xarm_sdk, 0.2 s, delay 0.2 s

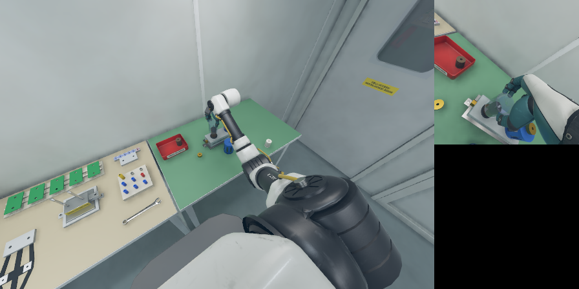R 572 -371 162, 0 0 -100, 100 7 0, 45, tips 15 17 124, 24 77 125, 7 77 125, -10 41 59, -21 40 54. Base. Head -34 50. Camera 56 -48 701, 53 -36 -77, -56 -83 0
arm.set_servo_cartesian([572.4, -370.8, 162.2, 179.9, 0.1, 93.8])
arm.set_gripper_position(399)
arm.move_thumb(15.1, 16.7, 123.9)
arm.move_index(24.4, 76.7, 125.1)
arm.move_middle(6.6, 76.9, 124.6)
arm.move_ring(-10.0, 40.6, 59.4)
arm.move_little(-21.3, 39.5, 53.7)
base.move(0.0, 0.0, 0.0)
head.move(-34.2, 50.1)

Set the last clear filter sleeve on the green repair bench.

arm.set_servo_cartesian([555.2, -358.5, 226.3, 180.1, 0.0, 93.8])
arm.set_gripper_position(270)
arm.move_thumb(15.9, 33.5, 120.9)
arm.move_index(23.4, 68.5, 124.0)
arm.move_middle(6.4, 68.5, 122.7)
arm.move_ring(-9.9, 42.1, 56.5)
arm.move_little(-21.4, 40.7, 51.1)
base.move(0.0, 0.1, 0.0)
